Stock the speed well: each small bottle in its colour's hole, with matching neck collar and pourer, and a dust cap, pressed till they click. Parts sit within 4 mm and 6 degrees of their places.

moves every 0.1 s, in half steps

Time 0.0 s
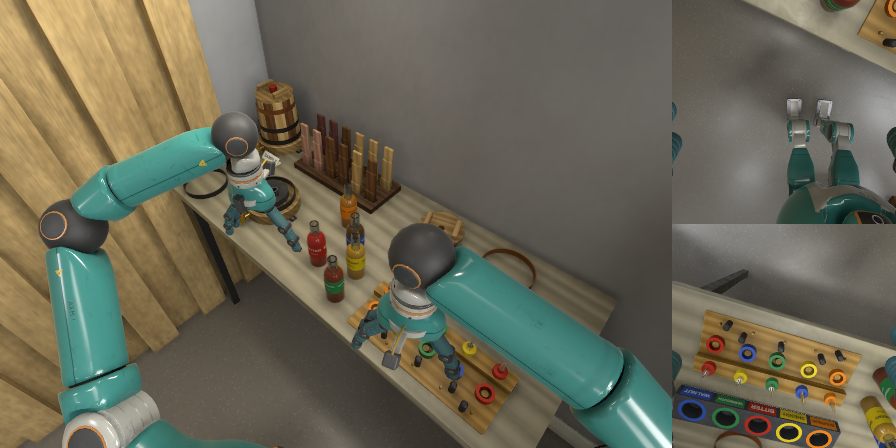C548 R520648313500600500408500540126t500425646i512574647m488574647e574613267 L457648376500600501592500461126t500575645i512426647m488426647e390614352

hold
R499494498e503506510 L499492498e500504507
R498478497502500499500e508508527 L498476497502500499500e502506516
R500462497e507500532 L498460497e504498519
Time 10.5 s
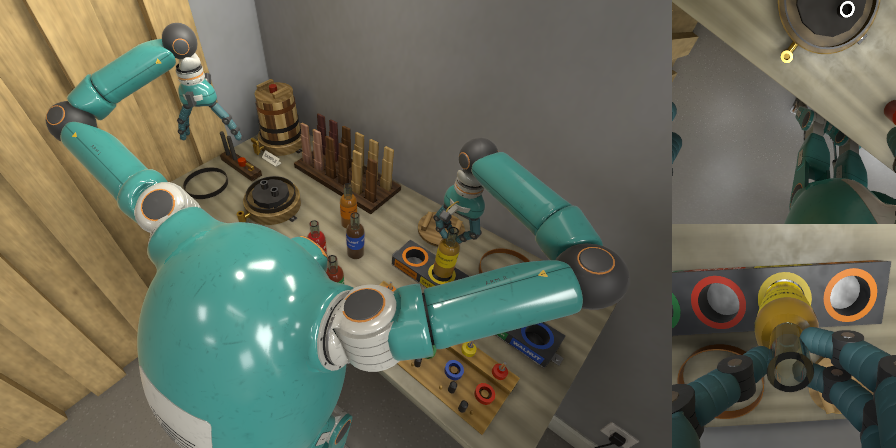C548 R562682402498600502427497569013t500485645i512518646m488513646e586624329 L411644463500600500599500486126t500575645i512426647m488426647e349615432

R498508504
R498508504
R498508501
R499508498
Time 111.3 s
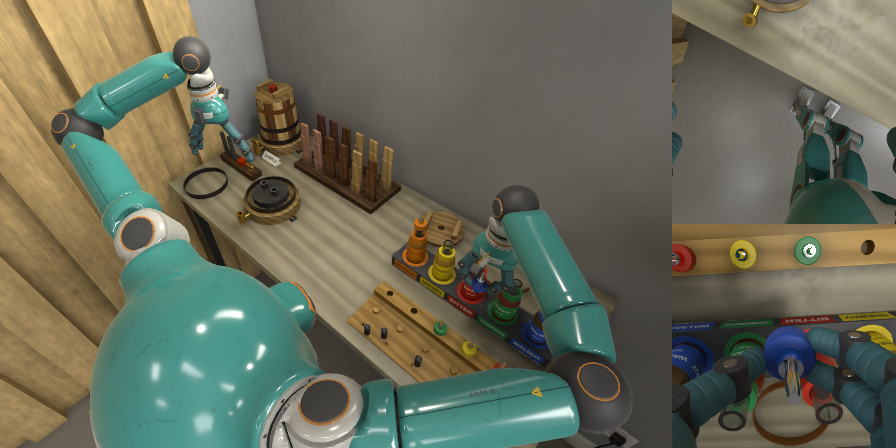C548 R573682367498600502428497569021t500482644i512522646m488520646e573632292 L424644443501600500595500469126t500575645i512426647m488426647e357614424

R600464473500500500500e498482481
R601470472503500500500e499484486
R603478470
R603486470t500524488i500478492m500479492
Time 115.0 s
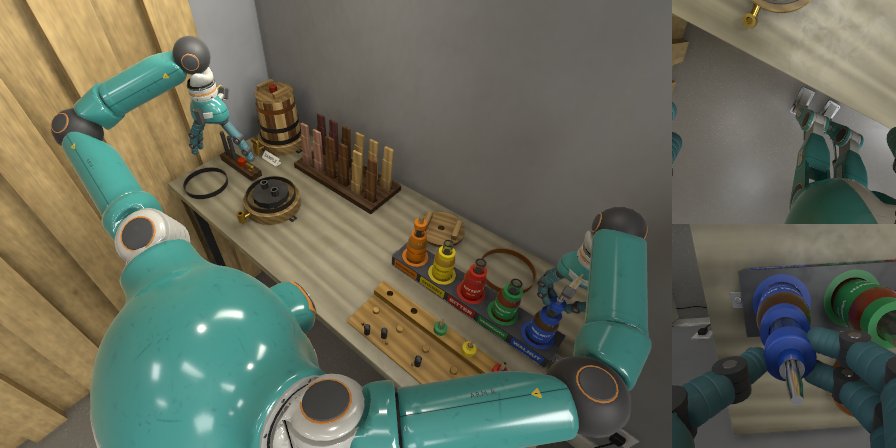C548 R609687357497600502428497569020t500483643i512522646m488519646e573635292 L424644443501600500595500469126t500575645i512426647m488426647e357614424

R500498500
Rt500531483i500473489m500474489
R500500500t500516494i500487496m500487496
R500504500t500499500i500500501m500500501
Rt500498500i500502500m500501500
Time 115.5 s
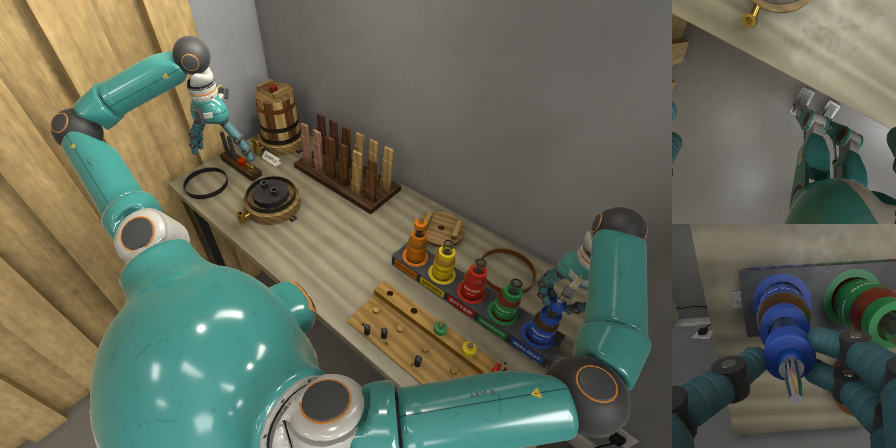C548 R610687357497600502428497569023t500481644i512522647m488520647e573635292 L424644443501600500595500469126t500575645i512426647m488426647e357614424

Rt500498500i500503500m500503500
Rt500498499i500504499m500504499
Rt500491501i500509500m500510500
R500492500t500488501i500507500
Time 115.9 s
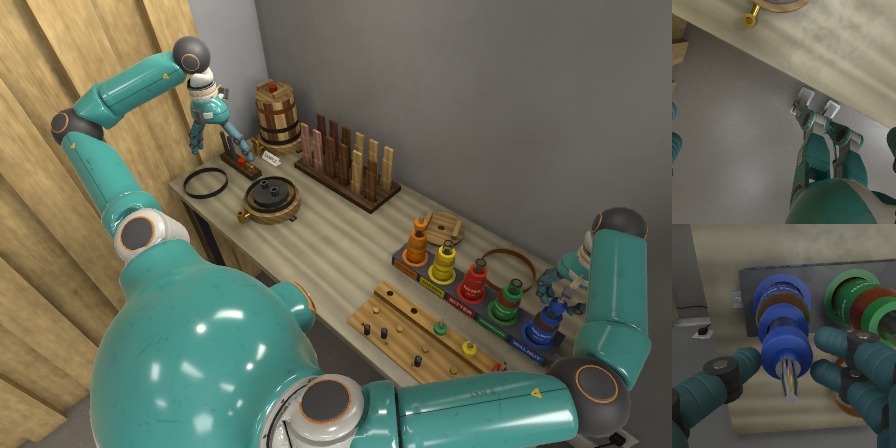C548 R609687357497600502428497569035t500475644i512528646m488526646e573635292 L424644443501600500595500469126t500575645i512426647m488426647e357614424

R499474498t500488501
R495450496t500494500
R488432491t500498500
R473458478m500501500
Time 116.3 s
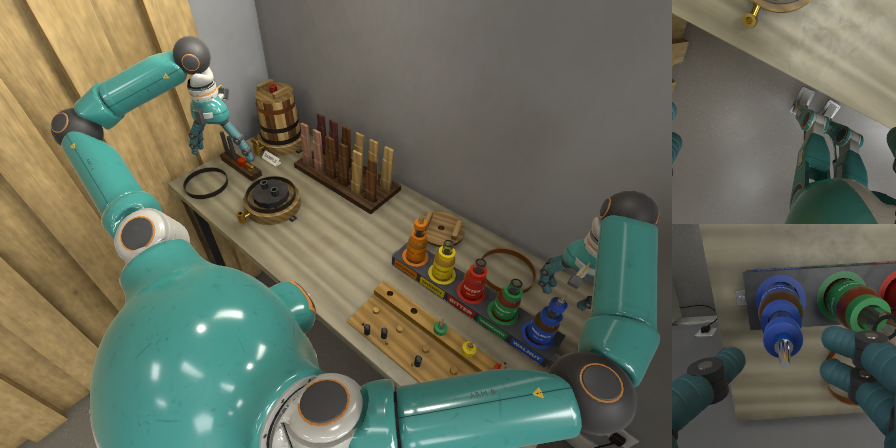C548 R608676356498600502428497569047t500467645i512531646m488531647e573631291 L424644443501600500595500469126t500575645i512426647m488426647e357614424

R451510462
R440554450499500498500
R440568450499500498500e496508421
R442572453
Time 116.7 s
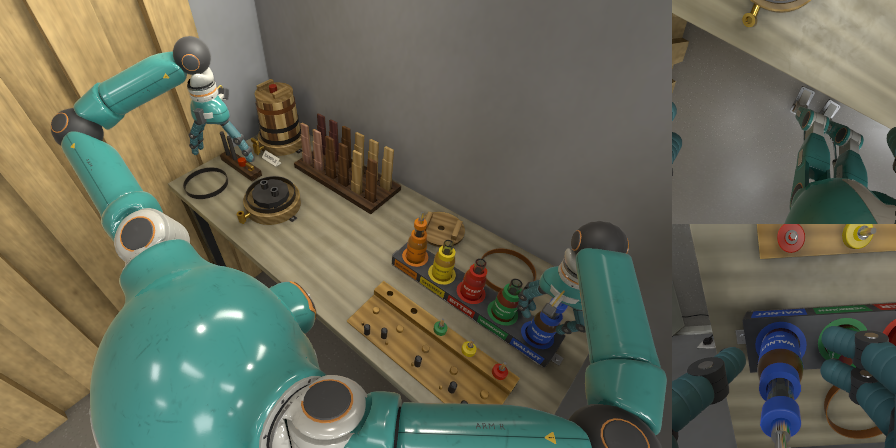C548 R595687346499600501428498569047t500467645i512531646m488531647e573632276 L424644443501600500595500469126t500575645i512426647m488426647e357614424

R443576458497500500500
R448580461
R454582465499500498500
R464578472
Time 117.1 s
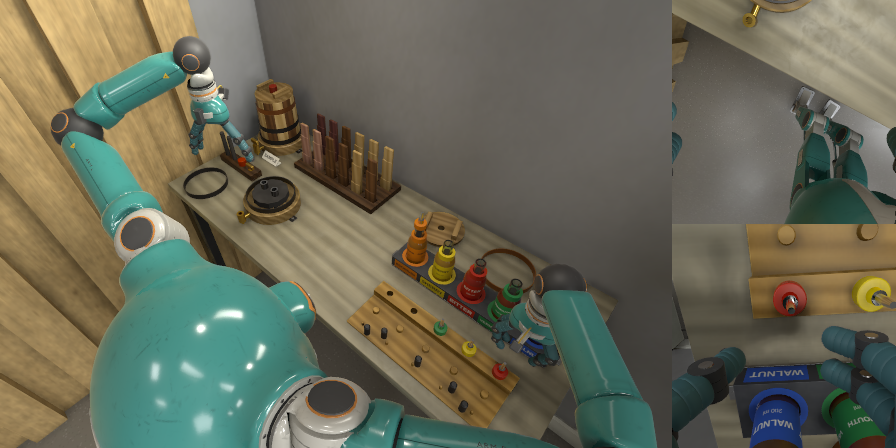C548 R585704338500600500428500569047t500467645i512531646m488531647e571635265 L424644443501600500595500469126t500575645i512426647m488426647e357614424

R477572480
R490556490
R496540498
R498522501
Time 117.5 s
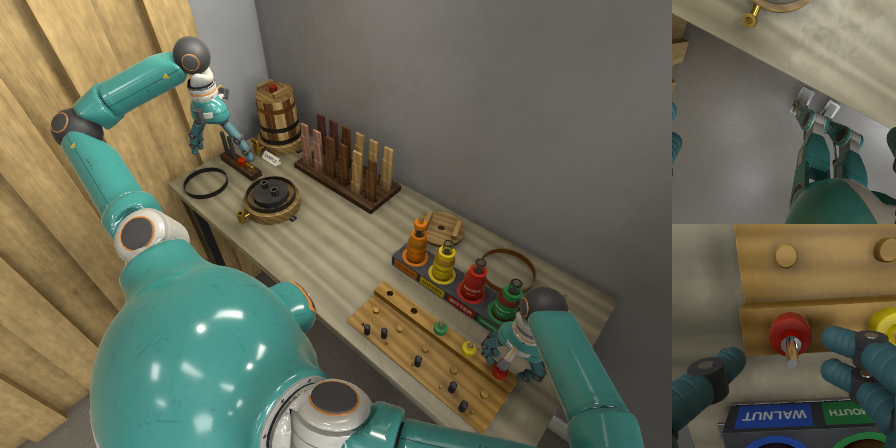C548 R582715336500600500428500569047t500467645i512531646m488531647e571639263 L424644443501600500595500469126t500575645i512426647m488426647e357614424

hold
hold
R500502500m500499500
R500510500t500504500i500496500m500495500
R500520500
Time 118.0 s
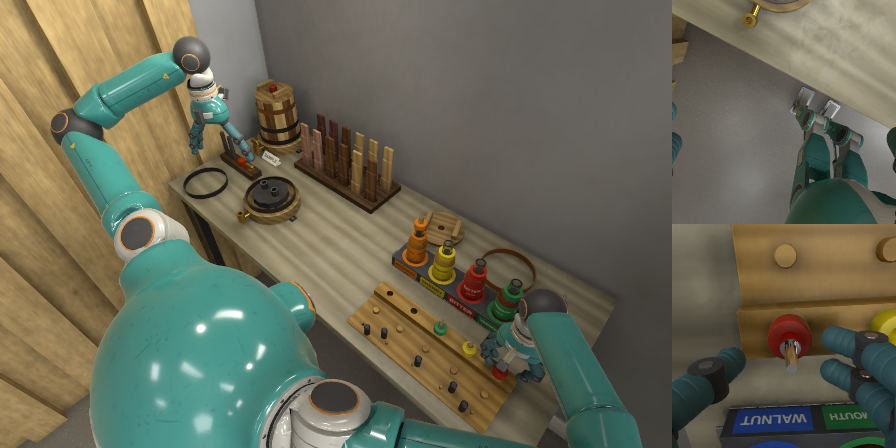C548 R582716336500600500428500569046t500468645i512531646m488530647e571639264 L424644443501600500595500469126t500575645i512426647m488426647e357614424

R500526500t500504500i500496500m500495500
R499526498t500504500i500496500m500495500e502504506
R500518500t500504500i500496500m500495500
R500510503t500504500i500496500m500495500
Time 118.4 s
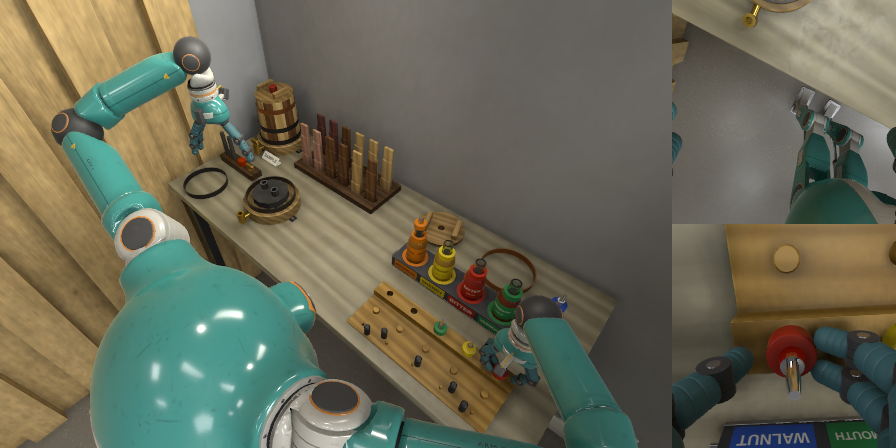C548 R582721336500600500428500569035t500473645i512526646m488524646e571641265 L424644443500600500595500469126t500575645i512426647m488426647e357614424

Rt500504500i500496500m500495500
R499502498t500504500i500496500m500495500
Rt500504500i500496500m500495500
Rt500504500i500499500m500501500
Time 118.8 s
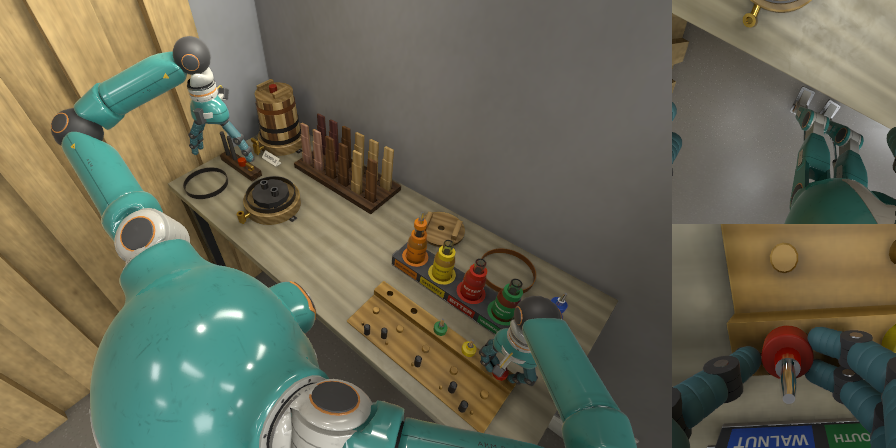C548 R582721336500600500428500569027t500477645i512522646m488520647e571641265 L424644443501600500595500469126t500575645i512426647m488426647e357614424

R502502499t500504501i500501500m500501500
Rt500499500i500499500m500498499
Rt500512496i500488497m500486496
Rt500524488i500477492m500476491
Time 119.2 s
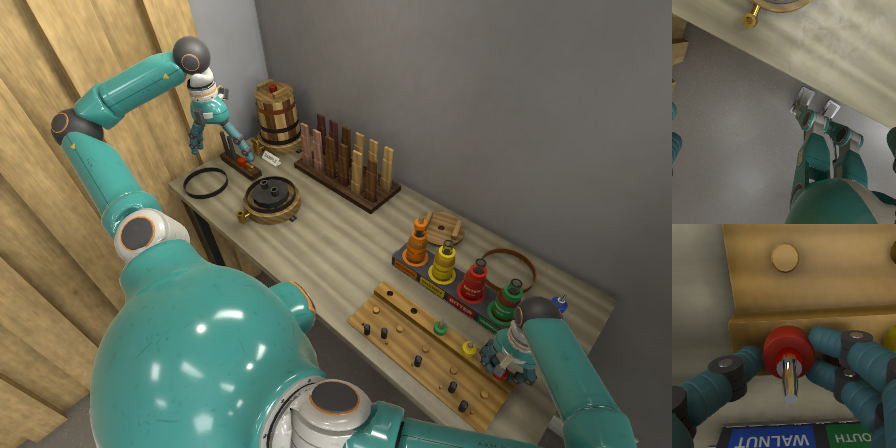C548 R582721336500600500428500569024t500480645i512522647m488520647e571641265 L424644443501600500595500469126t500575645i512426647m488426647e357614424

Rt500534480i500471487m500470486
Rt500533481m500472487
R502496499t500533481i500471487m500472487
R502482499
